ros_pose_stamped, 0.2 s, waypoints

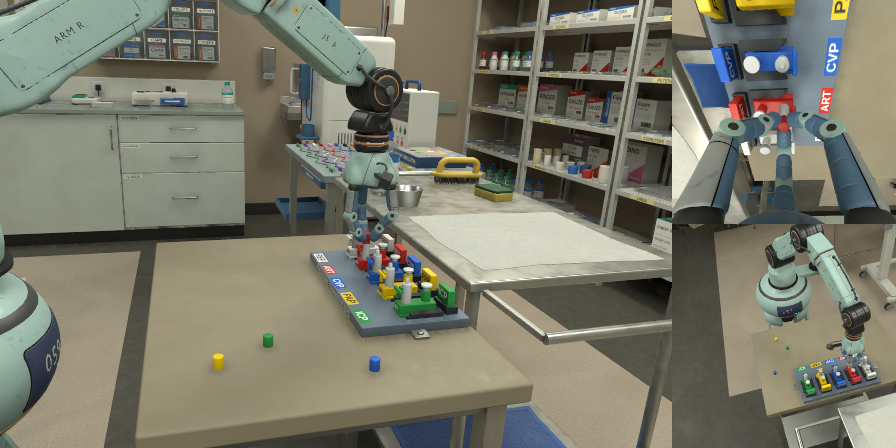R 575 143 82, 0 0 -100, -85 53 0, 9, tips 0 -12 146, 10 6 146, -11 7 146. Base. Camera 262 -757 374, 26 92 -28, 96 -26 4
pose: {position: {x: 0.5751, y: 0.1425, z: 0.0816}, orientation: {x: -0.484, y: 0.875, z: -0.002, w: 0.001}}
gripper: {position: 0.0088}
thumb: {thumb_x: 0.0000, thumb_y: -0.0123, thumb_z: 0.1460}
index: {index_x: 0.0100, index_y: 0.0061, index_z: 0.1462}
middle: {middle_x: -0.0114, middle_y: 0.0067, middle_z: 0.1458}
base: {forward: 0.0000, left: 0.0000, turn_left: 0.000}

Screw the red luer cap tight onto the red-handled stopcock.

pose: {position: {x: 0.5751, y: 0.1425, z: 0.0807}, orientation: {x: -0.303, y: 0.953, z: -0.002, w: 0.000}}
gripper: {position: 0.0000}
thumb: {thumb_x: 0.0000, thumb_y: -0.0037, thumb_z: 0.1416}
index: {index_x: -0.0010, index_y: 0.0000, index_z: 0.1402}
middle: {middle_x: -0.0014, middle_y: 0.0006, middle_z: 0.1400}
base: {forward: 0.0001, left: 0.0000, turn_left: 0.000}
